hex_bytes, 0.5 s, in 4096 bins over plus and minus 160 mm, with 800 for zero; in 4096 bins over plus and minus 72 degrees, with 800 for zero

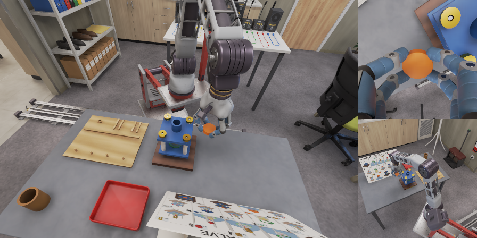R 121 420 350, 0 100 0, -77 0 63, 23, tips 19 -19 146, 18 20 146, -18 20 146, -18 -19 146. Base. Camera 1422, 3 73 68, 100 -4 0

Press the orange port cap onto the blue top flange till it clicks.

9E6C6C709800800800EDB800800800800800800800800800800800800800800800
